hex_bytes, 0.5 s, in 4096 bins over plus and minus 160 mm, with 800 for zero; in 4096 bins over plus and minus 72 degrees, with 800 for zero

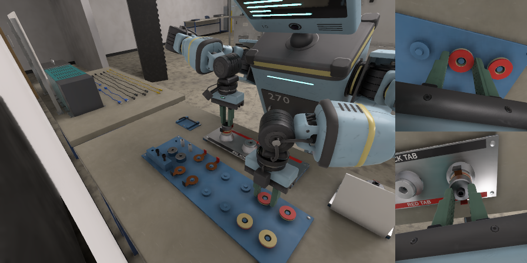R 84 379 648, 0 100 1, -73 -1 69, 22. L 148 439 344, 0 100 0, 68 0 -73, 37. Base. Camera 1347, -4 54 84, 100 7 0

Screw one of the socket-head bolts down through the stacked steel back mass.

8008037FB8017FE16BCD7800800800800800800B6F800800800
